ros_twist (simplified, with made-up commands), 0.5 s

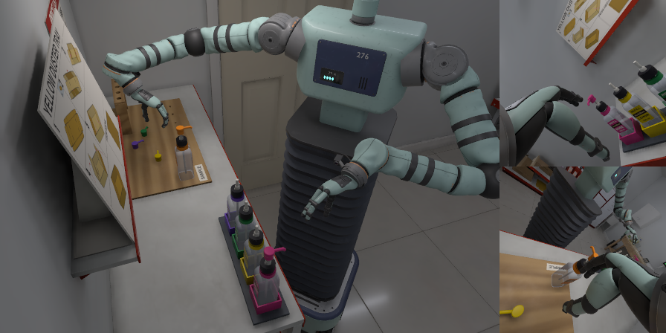R 288 -540 208, 1 1 -100, -9 100 1, 56, tips 13 5 104, 18 73 105, 4 73 105. L 441 70 226, 52 -18 -84, -77 32 -55, 81, tips 13 10 103, 18 -89 104, 4 -89 105. Base. Camera 1042 192 879, -68 -34 -65, -46 89 1

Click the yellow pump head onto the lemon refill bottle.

right_twist: {linear: {x: -0.042, y: -0.079, z: -0.191}, angular: {x: -0.01, y: 0.00, z: 0.17}}
right_gripper: {position: 0.056}
right_thumb: {thumb_x: 0.000, thumb_y: 0.000, thumb_z: 0.000}
right_index: {index_x: 0.000, index_y: 0.000, index_z: 0.000}
right_middle: {middle_x: 0.000, middle_y: 0.000, middle_z: 0.000}
left_twist: {linear: {x: 0.000, y: 0.000, z: 0.000}, angular: {x: 0.00, y: 0.00, z: 0.00}}
left_gripper: {position: 0.081}
left_thumb: {thumb_x: 0.000, thumb_y: 0.000, thumb_z: 0.000}
left_index: {index_x: 0.000, index_y: 0.000, index_z: 0.000}
left_middle: {middle_x: 0.000, middle_y: 0.000, middle_z: 0.000}
cmd_vel: {linear: {x: 0.000, y: 0.000}, angular: {z: 0.000}}
